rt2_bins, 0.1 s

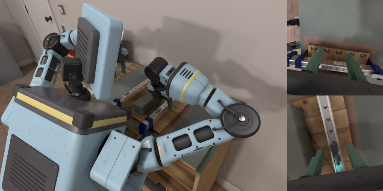R 409 -223 100, 26 -5 -97, -19 -98 0, 50. L 463 64 161, -1 0 -100, 96 -26 -1, 50. Base. Camera -133 -464 612, 66 43 -61, 50 -86 -6

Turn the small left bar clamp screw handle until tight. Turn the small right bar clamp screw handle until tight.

0 128 128 140 128 128 127 139 128 128 128 128 128 128 139 128 128 128
